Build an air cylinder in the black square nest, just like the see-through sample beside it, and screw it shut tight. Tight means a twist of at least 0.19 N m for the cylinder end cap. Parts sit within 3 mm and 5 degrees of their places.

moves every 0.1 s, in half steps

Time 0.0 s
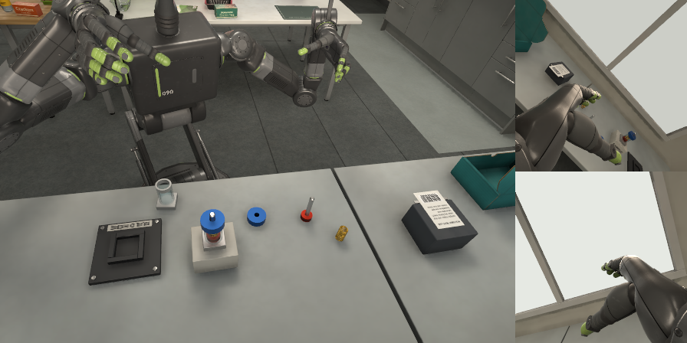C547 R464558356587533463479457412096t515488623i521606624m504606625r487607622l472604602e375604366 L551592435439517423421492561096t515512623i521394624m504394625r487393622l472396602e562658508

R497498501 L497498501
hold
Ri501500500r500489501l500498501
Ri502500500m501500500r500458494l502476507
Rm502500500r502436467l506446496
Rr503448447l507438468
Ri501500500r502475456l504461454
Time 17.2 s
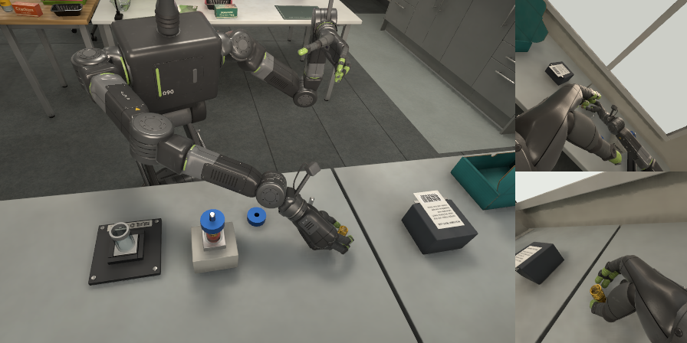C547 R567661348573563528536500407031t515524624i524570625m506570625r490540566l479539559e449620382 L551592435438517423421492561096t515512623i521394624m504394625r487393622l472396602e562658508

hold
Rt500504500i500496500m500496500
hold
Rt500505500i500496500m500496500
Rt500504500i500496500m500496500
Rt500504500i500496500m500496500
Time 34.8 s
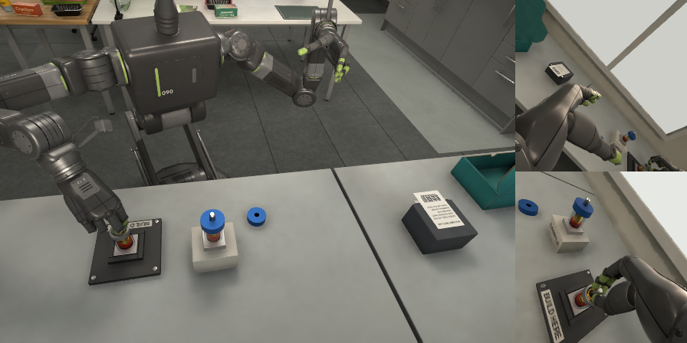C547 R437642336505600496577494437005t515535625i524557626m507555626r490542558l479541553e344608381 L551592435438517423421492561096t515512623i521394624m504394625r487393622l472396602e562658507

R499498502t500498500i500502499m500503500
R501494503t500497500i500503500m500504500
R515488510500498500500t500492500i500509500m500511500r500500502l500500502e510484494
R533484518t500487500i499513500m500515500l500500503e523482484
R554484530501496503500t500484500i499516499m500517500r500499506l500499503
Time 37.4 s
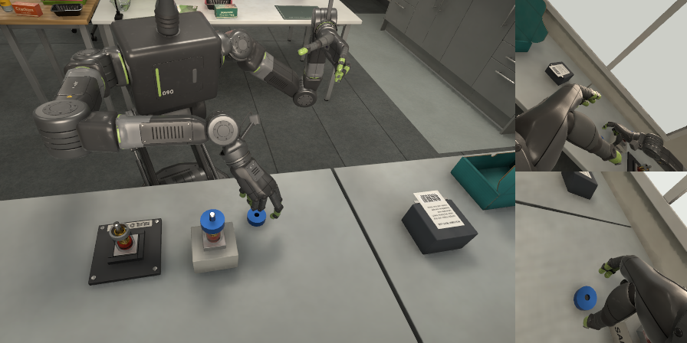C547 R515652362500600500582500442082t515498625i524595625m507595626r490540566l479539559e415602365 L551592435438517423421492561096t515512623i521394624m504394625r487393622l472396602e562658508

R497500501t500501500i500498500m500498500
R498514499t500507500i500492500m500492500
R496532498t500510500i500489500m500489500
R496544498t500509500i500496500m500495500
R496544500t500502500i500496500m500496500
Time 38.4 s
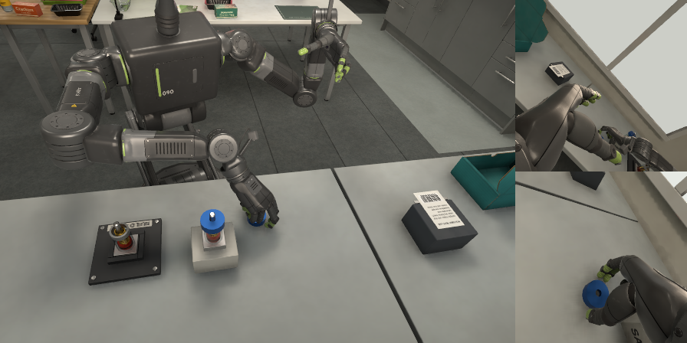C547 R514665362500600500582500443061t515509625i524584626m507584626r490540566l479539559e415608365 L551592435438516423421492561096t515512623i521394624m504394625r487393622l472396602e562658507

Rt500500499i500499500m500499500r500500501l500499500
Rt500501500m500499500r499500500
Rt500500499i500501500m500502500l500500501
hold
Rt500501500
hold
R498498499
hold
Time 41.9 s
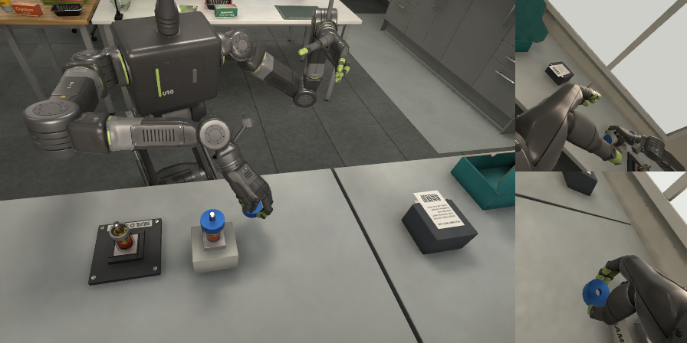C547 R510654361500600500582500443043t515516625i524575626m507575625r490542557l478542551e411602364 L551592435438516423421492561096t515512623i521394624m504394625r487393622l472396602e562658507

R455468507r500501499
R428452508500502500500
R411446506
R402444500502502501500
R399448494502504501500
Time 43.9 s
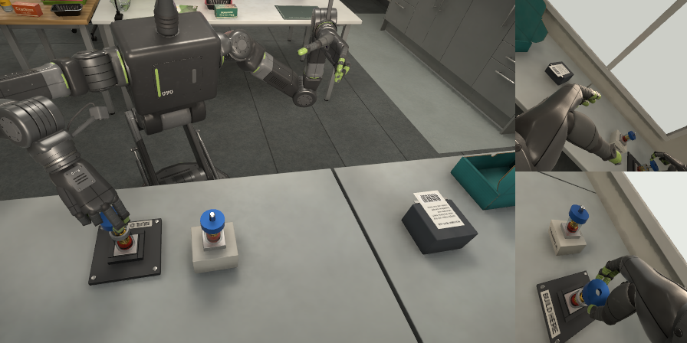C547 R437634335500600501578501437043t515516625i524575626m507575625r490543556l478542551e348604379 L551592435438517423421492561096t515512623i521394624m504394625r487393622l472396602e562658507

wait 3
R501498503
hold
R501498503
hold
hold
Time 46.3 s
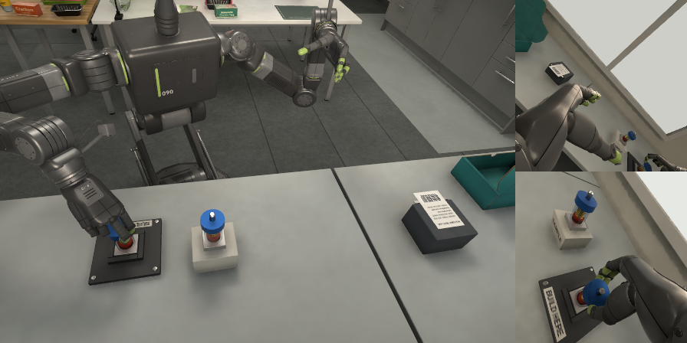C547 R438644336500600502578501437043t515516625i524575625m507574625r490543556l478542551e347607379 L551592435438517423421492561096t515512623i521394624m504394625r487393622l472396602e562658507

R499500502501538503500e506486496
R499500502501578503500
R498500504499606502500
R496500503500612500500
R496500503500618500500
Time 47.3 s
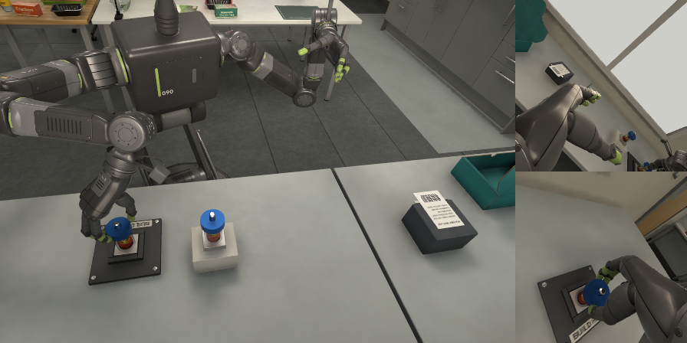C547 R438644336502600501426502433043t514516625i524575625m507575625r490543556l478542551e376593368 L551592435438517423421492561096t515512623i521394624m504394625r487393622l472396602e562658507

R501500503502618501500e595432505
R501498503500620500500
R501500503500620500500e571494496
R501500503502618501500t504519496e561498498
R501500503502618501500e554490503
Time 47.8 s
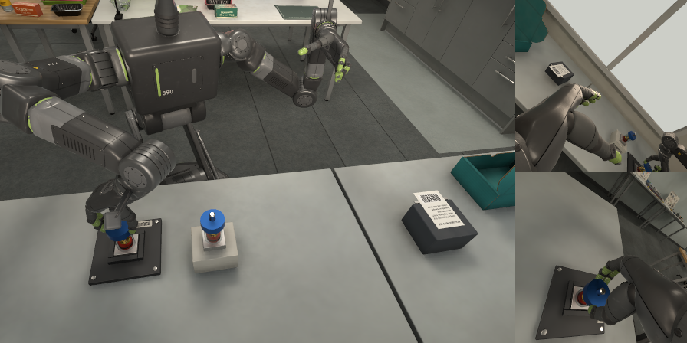C547 R438644336502600499404502528043t515516624i524575625m507575625r490543556l478542551e395584368 L551592435438517423421492561096t515512623i521394624m504394625r487393622l472396602e562658507

R501500503500618500500
R502498501498618499500e515510496
R500500500501618498500
R500500500501618498500
R498500499501616498500
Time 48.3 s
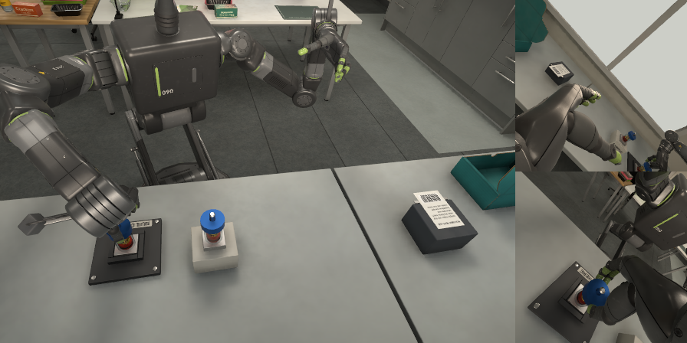C547 R438644336500600498473501596043t516516624i524575625m507575625r490543556l478542551e397586367 L551592435438517423421492561096t515512623i521394624m504394625r487393622l472396602e561658507

R498500499498616499500t501518497m499493498
R498500499498616499500
R498500499498618499500e396516510
R498500499500618500500
R498500499501618498500e382524528
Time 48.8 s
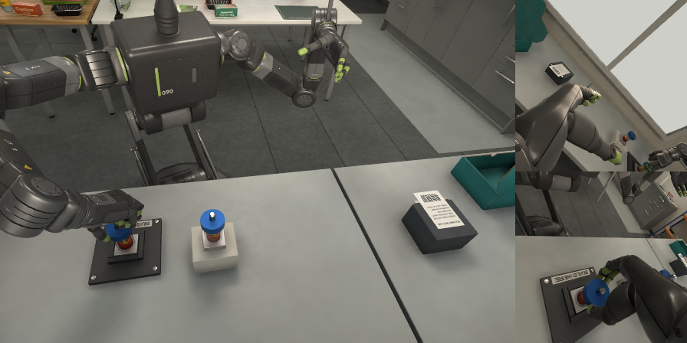C547 R438645336498600500567502574043t516516624i524575625m506574625r490543556l478542551e375589369 L551592435438517423421492561096t515512623i521394624m504394625r487393622l472396602e561659507

R497500501498616499500
R497500501498616499500e398514542
R497500501498612499500t500519497
R497498501499586497500
R499498502500544500500
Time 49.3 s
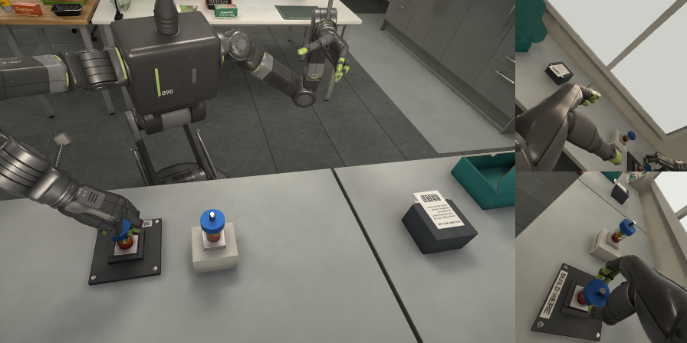C547 R438644336499600501600501496043t515516624i524575625m506575625r490543556l478542551e353591379 L551591435438517423421492561096t515512623i521394624m504394625r487393622l472396602e562658507

R500500500500512500500
hold
hold
R499498502t501513498i499493499m500495499
Rt500504500i500498500m500499500e499510497
R498498504t500499500i500501500m500501500
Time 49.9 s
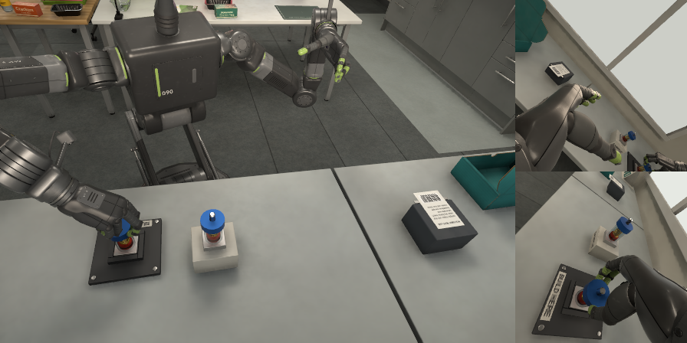C547 R438644336499600501600501495044t514516624i524575625m506575625r490543556l478542551e352591379 L551592435438517423421492561096t515512623i521394624m504394625r487393622l472396602e562658507

R498498504499492497500t500499500i500501500m500501500e495522496
R498498504499456497500t500498500i500502500m500502500e513530482
R496500503499416497500t500498500i500503500m500502500
R499500502501392498500t500495500i500507500m500507500r500499502l500499501
R502498501501388498500i500508500m500509500r500499504l501498503
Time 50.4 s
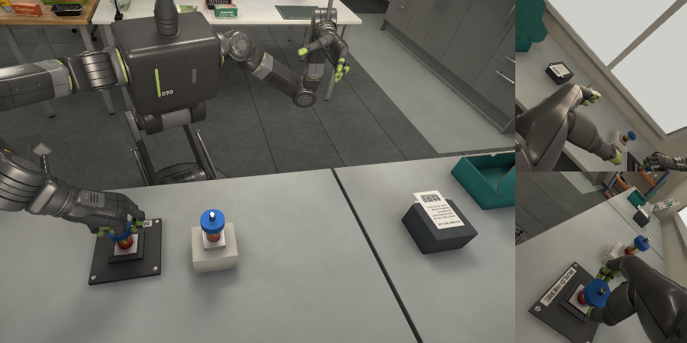C547 R438645336500600500595500532050t514513625i524578626m506578625r490543556l478542551e359597373 L551592435439517423421492561096t515512623i521394624m504394625r487393622l472396602e562658507

R501496503500386500500t501497500i500505500m500506500l501498506e605498457
R499496502500386500500r500499506l500500504
R499496502500386500500l500500502e610490475
R499498502500386500500r500499505l500500502
R499498502499392502500r500500502e596484490
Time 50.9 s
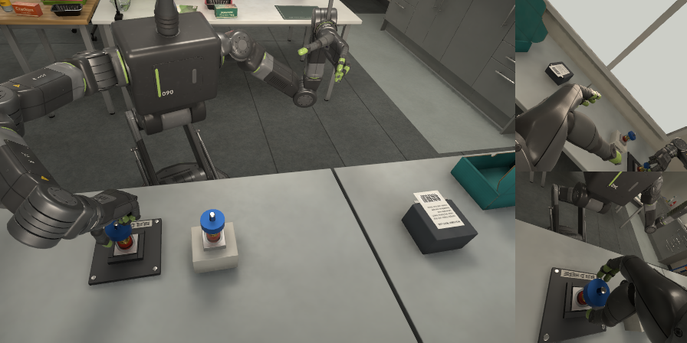C547 R438645336501600501517499598061t515509625i524584626m506585625r490541564l478540556e384596365 L551591435439517423421492561096t515512623i521394624m504394625r487393622l472396602e562658507

R499498502499400502500r500500502e584458505
R499496502497400501500l500500502e579432515
R497494501497394501500e569432522
R497494501497388501500
R496500500499386502500l501499501
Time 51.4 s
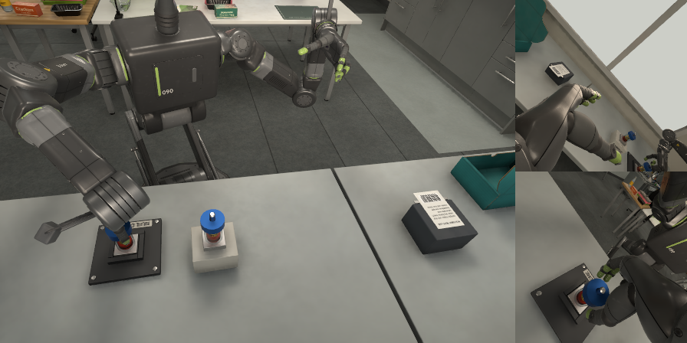C547 R438644336501600500434500575061t515509625i524584626m506585625r490540566l478540559e401584368 L551592435438516423421492561096t515512623i521394624m504394625r487393622l472396602e561659507

R498498499500386500500e498468514
R498498499500386500500
R497498501498386499500
R497498501498388499500
R497498501500388500500
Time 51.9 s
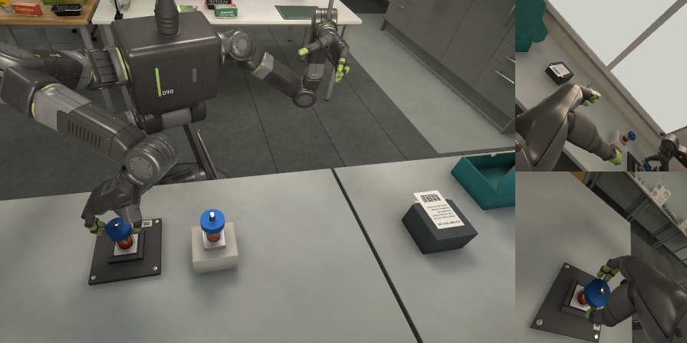C547 R438645336500600500401500485061t515509625i524584626m506585625r490540566l479539560e394577371 L551592435438516423421492561096t515512623i521394624m504394625r487393622l472396602e561658507

R497498501500388500500
R497498501500388500500
R499498502501386498500e402520511
R499498502501388498500
R497498501500388500500
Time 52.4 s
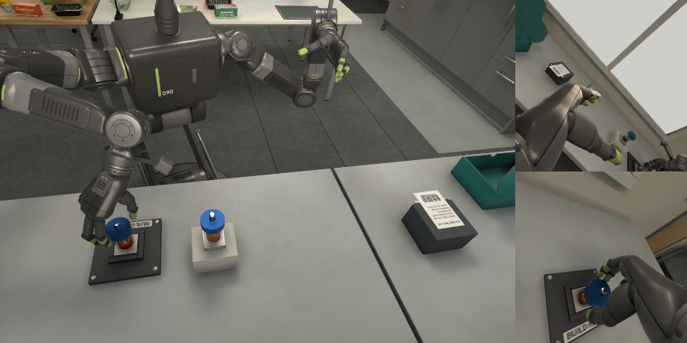C547 R438645336500600501457501410061t515509625i524584626m506585625r490540566l479539560e373579374 L551592435438516423421492561096t515512623i521394624m504394625r487393622l472396602e562659507

R496498500498414499500
R497498501498458499500
hold
R502498501500500500500
hold
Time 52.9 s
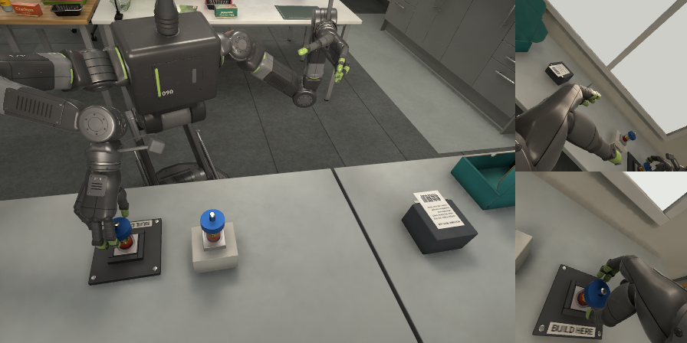C547 R438644336500600500494500400061t515509625i524584626m506585625r490540566l479539560e362583376 L551592435438517423421492561096t515512623i521394624m504394625r487393622l472396602e562658507

hold
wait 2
R497498501
R496500500
hold
hold
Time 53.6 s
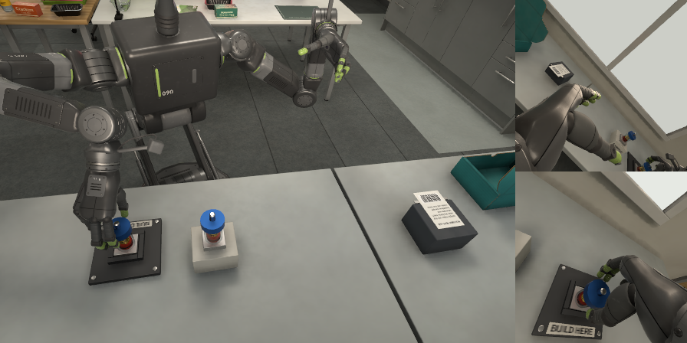C547 R438645336500600500494500400061t515509625i524584626m506585625r490540566l479539560e362583377 L551592435438517423421492561096t515512623i521394624m504394625r487393622l472396602e562658507

hold
Rt500503500i499497500m500497500
Rt500504500i499495500m500495500
Rt500504500
Rt500504500i500495500m500495500
R499496502t500504500i500495500m500495500
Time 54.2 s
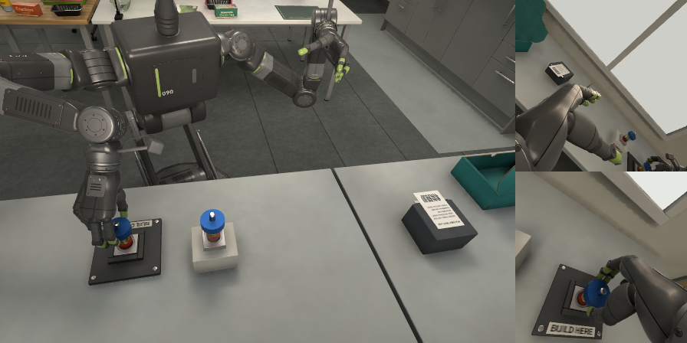C547 R438645336500600500494500400052t515513625i523579626m506580625r490540566l479539560e362583376 L551592435438517423421492561096t515512623i521394624m504394625r487393622l472396602e562658507

Rt500504500i500495500m500495500
Rt500499500i500495500m500495500
Ri500499500m501495500
Rt500505499i500498499m500499499l500500499
R498498504t501514498i500495499m500497499r500500498l500500498
Rt501520497i499492499m500494498r500500497l501500497
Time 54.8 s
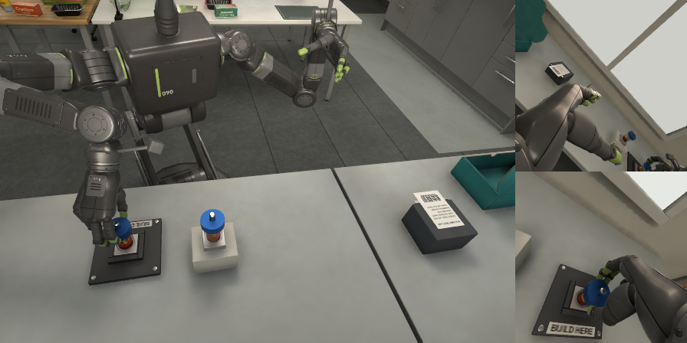C547 R438645336500600500494500400045t515515624i524575625m506576625r490540565l479539559e362583377 L551592435438517423421492561096t515512623i521394624m504394625r487393622l472396602e562658507

Rm500492498
R497498501501510498500t501518497i499489498m500491498r500500497l501501497
R498498499501548498500m500490498r500500497
R500498500500586500500t501517497l500500498
R501498503501608503500r500500497l500500498
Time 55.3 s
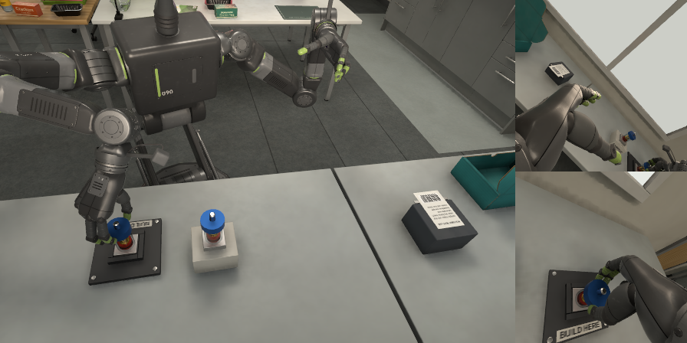C547 R438645336501600500456500410043t515516624i524574625m506575625r491540561l479540555e369581374 L551592435439517423421492561096t515512623i521394624m504394625r487393622l472396602e562658507

R499498502501612503500
R499498502500614500500t502518497i499491499r500501497l500501498e594492483
R499498502500614500500
R499498502500614500500
R499498502502614501500r499501498l500501498
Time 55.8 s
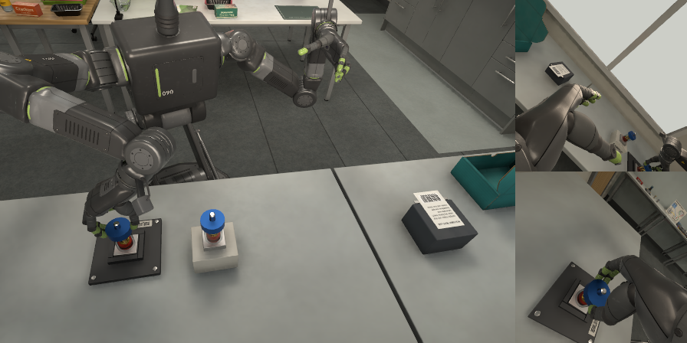C547 R438645336500600500401500486043t515516624i524575626m507575625r491541557l479540552e391580370 L551592435439517423421492561096t515512623i521394624m504394625r487393622l472396602e562658507

R499498502500614500500e552522489
R497500501500612500500e545512495
R497500501500612500500t503518497i498490498r500502499e534506498
R499498502500612500500
R499498502500612500500e499518493
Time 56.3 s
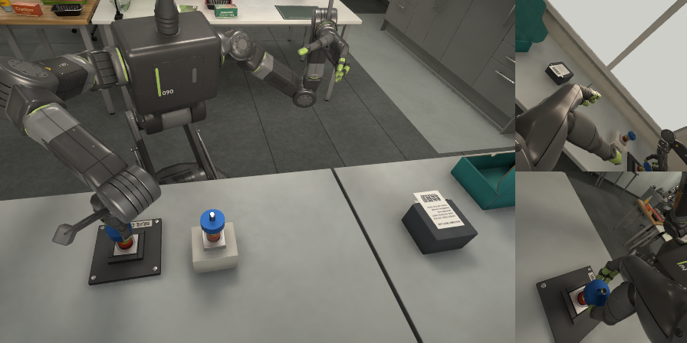C547 R438645336500600500433500575043t516516624i524574626m507575625r490543556l478541551e401584368 L551592435438516423421492561096t515512623i521394624m504394625r487393622l472396602e562658507

R497500501500612500500
R497500501500614500500
R497500501498612499500e429518495
R497500501498612499500e410520499
R497500501500614500500e395522507
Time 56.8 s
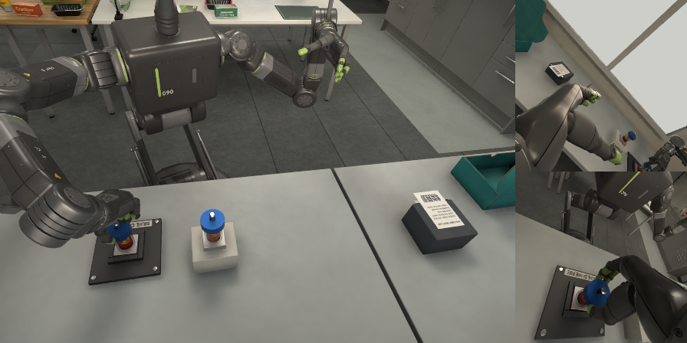C547 R438645336500600500525500597043t516516624i524574625m506575625r490543556l478541551e388588367 L551592435438516423421492561096t515512623i521394624m504394625r487393622l472396602e562659507

R497500501501614498500e388518517
R497500501500612500500e385518527
R497500501498614499500
R497500501498614499500e394516541
R496500503498614499500
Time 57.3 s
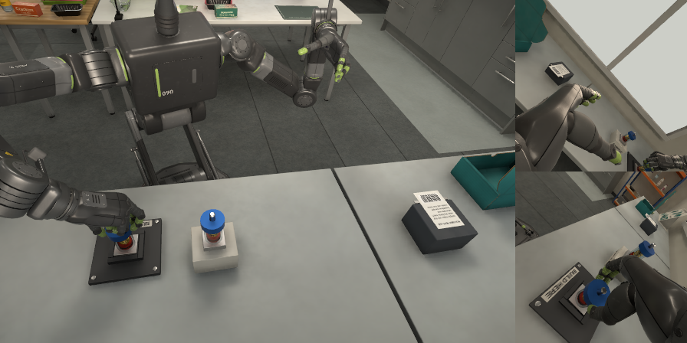C547 R438645336500600500591500542043t516516624i524574625m506575625r490543556l478541551e361591374 L551591435438517423421492561096t515512623i521394624m504394625r487393622l472396602e562658507

R497500501500604500500
R499500502498566499500
R499500502498524499500
hold
hold
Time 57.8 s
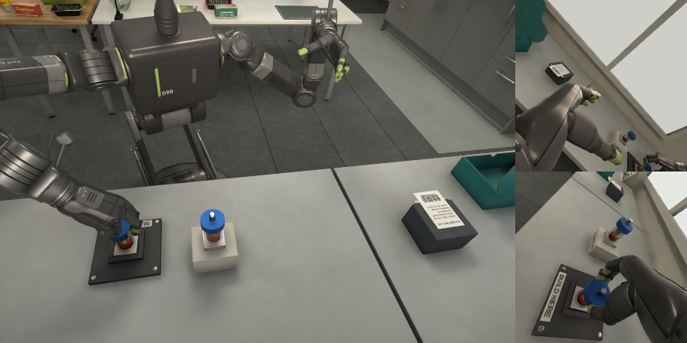C547 R438645336501600500600499495043t516516624i524574625m506575625r490543556l478541551e351591380 L551592435438517423421492561096t515512623i521394624m504394625r487393622l472396602e562659507

Rt501517497i499491498m499492497e498506499
R496498503t501508499i500496499m500496499
Rt500499500i500501500m501500500e496512498
Rm501501500
R499498502500494500500t500498500i500501500m500501500e501518494
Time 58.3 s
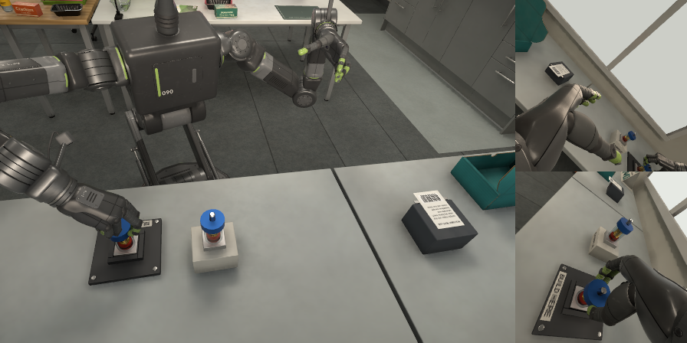C547 R438645336501600500600499495047t516514624i524576626m507577625r490543556l478541551e351593379 L551592435438517423421492561096t515512623i521394624m504394625r487393622l472396602e562658507

R499498502499458502500t500498500i500502500m500502500e522526477
R497498501500418500500t500497500i500503500m500503500
R499498502500392500500t500494500i499509500m500509500r500499502l501498502
R499496502501386498500t500496500m500509500r500498506l500498505
R501496503500384500500i500505500m500505500r500498504e608496454
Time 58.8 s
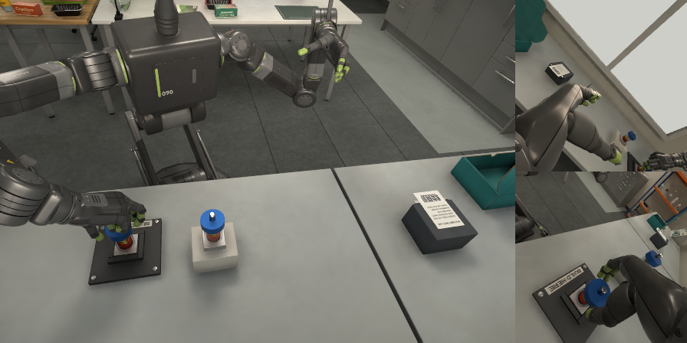C547 R437645336501600500576500565061t515509624i523585626m507586625r490542559l479539554e363597371 L551592435439517423421492561096t515512623i521394624m504394625r487393622l472396602e562658507

R501496503500386500500i500501500m499500500r500499507
R502498501500386500500i500499500m500498500r500499505l500500502e613490472
R500498500500388500500i500499500r500499505
R499498502499394502500r500500502l501500502e593482491
R499498502499400502500r500500501e587456504
